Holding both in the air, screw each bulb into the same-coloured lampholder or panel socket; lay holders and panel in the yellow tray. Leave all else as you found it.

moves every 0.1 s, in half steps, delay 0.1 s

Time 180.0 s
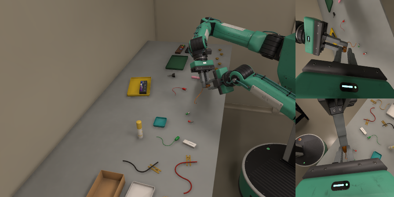C533 R563662511509576436410480462013e591627632 L566659507458559568533581451019e649645402

L502498500552428417500e500496500
L504498501552428417500
L504498501552428417500
L504498501547434424500e500496500
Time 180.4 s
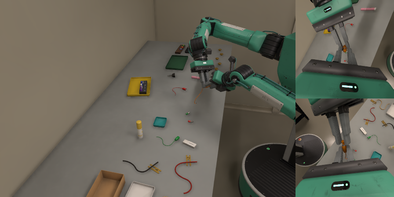C533 R563662511509576436410480462013e591626632 L566659507458559569586549511019e649644402

L502496500529458452500
L502496498511484481500
hold
hold
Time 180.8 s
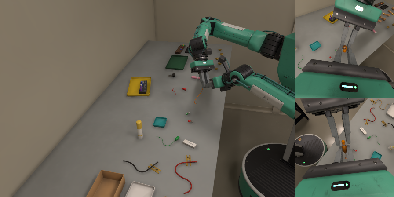C533 R563662511509576436410480462013e591626633 L566659507458559569588510546019e649643402

L504498501499502504487
L504498501494508511500
L504498499477532537500
L502498498458556565500
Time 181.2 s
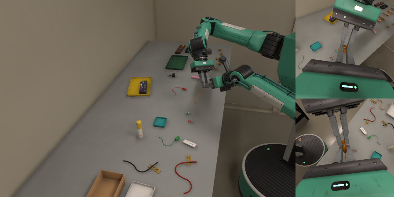C533 R563662511509576436410480462013e591626633 L566658507457559569589513544010e649644402

L502500500452568580500e497506504
L502498500450570582500
L502498498448570583500
L502498500450570584500
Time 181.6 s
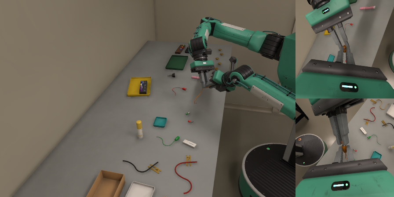C533 R563662511509576436410479462013e591627632 L566659507458559569576564491009e649644402

L502498500450572584500e500508502
L502498500450570584500
L502498500450570584500
L502498500450570582500e497504504
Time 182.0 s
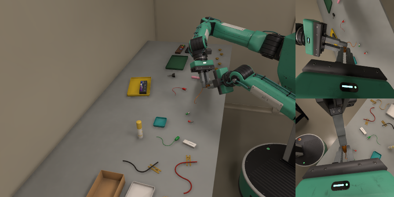C533 R563662511509576436410479463013e591626632 L566659507458559569510579439009e649646402

L502498500448572583500
L502496500448572583500
L502496500450572584500e500506502
L502498500450570584500
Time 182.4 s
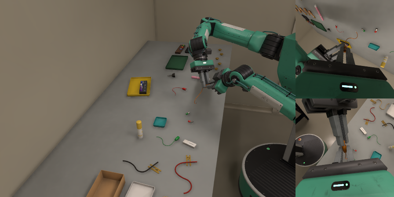C533 R563662511509576436410480463013e591627633 L566659507458559569438536430009e649646402

L504498501449570586500
L504498501450572584500e497502504
L502496500450572584500
L502496500450570584500
